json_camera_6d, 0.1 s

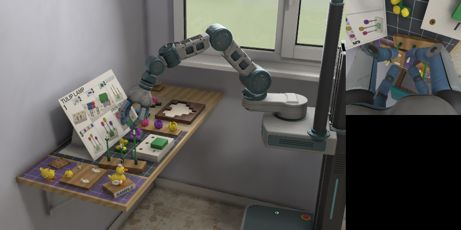R -180 31 1809, -41 89 20, 50 40 -76, 36, tips 0 -27 157, 26 0 157, 0 28 157, -27 0 157. Base. Camera 967, -2 -91 -42
{"arm": {"position": [-0.180, 0.031, 1.809], "rotation": [0.762, 0.209, 0.614, 0.505, 0.403, -0.764], "gripper": 0.036, "thumb": [0.000, -0.027, 0.157], "index": [0.026, 0.000, 0.157], "middle": [0.000, 0.028, 0.157], "ring": [-0.027, 0.000, 0.157]}, "base": [0.000, 0.000, 0.000]}

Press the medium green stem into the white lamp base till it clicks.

{"arm": {"position": [-0.226, 0.029, 1.778], "rotation": [0.822, 0.338, 0.458, 0.300, 0.425, -0.854], "gripper": 0.036, "thumb": [0.000, -0.027, 0.158], "index": [0.027, 0.000, 0.157], "middle": [0.000, 0.028, 0.157], "ring": [-0.028, 0.000, 0.158]}, "base": [0.000, 0.000, 0.000]}
